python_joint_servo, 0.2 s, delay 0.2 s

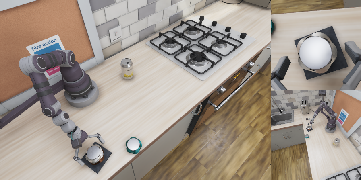R joints 51 50 17 104 -13 3 134, 320 -144 50, 56 6 -83, 10 -99 0, 92. Camera 600 -148 671, -48 42 -77, 71 71 -5
arm.servo_j([0.897, 0.876, 0.290, 1.819, -0.221, 0.059, 2.347])
arm.gripper.move(0.092)

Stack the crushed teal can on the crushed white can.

arm.servo_j([0.829, 0.695, 0.358, 1.908, -0.164, 0.103, 2.465])
